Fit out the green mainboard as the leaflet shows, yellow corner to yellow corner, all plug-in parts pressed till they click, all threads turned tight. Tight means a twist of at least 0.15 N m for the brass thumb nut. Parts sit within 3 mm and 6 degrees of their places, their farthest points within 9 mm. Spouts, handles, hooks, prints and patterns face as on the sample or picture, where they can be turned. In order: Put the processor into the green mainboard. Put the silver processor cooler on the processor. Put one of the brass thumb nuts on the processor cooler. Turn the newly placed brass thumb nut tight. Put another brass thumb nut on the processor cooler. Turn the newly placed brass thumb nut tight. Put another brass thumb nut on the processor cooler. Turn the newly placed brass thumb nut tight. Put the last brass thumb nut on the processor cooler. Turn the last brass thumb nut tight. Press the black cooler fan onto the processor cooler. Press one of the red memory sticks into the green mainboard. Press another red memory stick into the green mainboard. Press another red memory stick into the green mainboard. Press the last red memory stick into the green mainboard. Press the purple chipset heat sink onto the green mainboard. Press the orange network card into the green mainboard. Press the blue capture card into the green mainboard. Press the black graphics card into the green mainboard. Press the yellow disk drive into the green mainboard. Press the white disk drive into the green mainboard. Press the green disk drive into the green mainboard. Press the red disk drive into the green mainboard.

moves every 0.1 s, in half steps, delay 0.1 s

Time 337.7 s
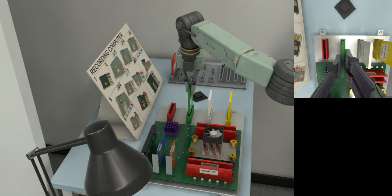C533 R531667523503599510597500474006e584619446

hold
hold
R501506502
R501514502
R500520500
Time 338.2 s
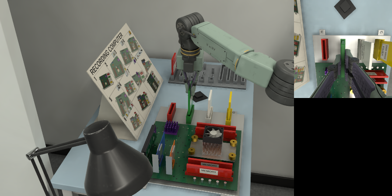C533 R531669523503599510597500475006e584620446

R500522500
R500526500
R500530500
R500530500
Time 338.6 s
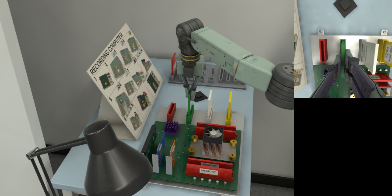C533 R531674523503599510597500475006e584622446

R500526500
R500530500
R500536500
R500538500
